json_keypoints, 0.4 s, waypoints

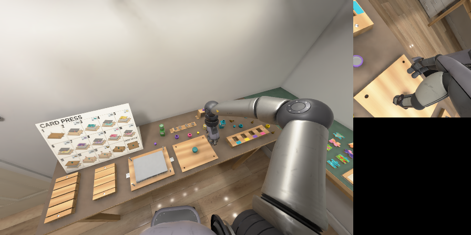R 467 -226 922, 30 11 -95, -90 -30 -32, 47, tips 13 10 105, 20 69 106, 5 69 105, -8 34 55. Base. Head -5 49. Camera 128 -10 1495, 66 -6 -75, -9 -100 0
{"arm": {"points": [431.2, -238.7, 1035.5, 497.2, -215.7, 932.3, 436.8, -236.1, 911.0], "thumb": [12.7, 9.6, 105.0], "index": [19.7, 69.1, 105.7], "middle": [5.4, 69.5, 105.2], "ring": [-8.1, 33.9, 55.1]}, "base": [0.0, 0.0, 0.000], "head": [-0.088, 0.850]}

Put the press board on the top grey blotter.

{"arm": {"points": [438.4, -146.1, 989.0, 472.8, -136.6, 869.1, 404.7, -155.0, 868.8], "thumb": [12.7, 7.5, 104.9], "index": [19.6, 70.5, 105.6], "middle": [5.4, 70.9, 105.1], "ring": [-8.1, 33.9, 54.8]}, "base": [0.0, 0.2, 0.000]}
